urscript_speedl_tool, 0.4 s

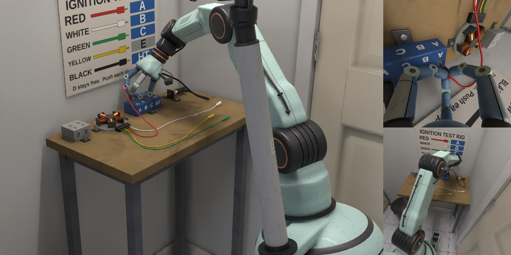R -198 616 1687, -59 76 -25, -70 -64 -30, 5, tips 0 -8 129, 11 5 134, -12 4 133. Base. Camera 1480, 0 40 92, 100 -1 0

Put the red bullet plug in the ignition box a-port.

speedl(in_tool([0.004, -0.014, -0.003, 0.18, 0.00, 0.00]), a=5)
rq_move(255)
set_thumb([0.000, 0.006, -0.004])
set_index([-0.005, -0.004, -0.005])
set_middle([0.008, -0.002, -0.005])
set_base([0.000, 0.000, 0.000])
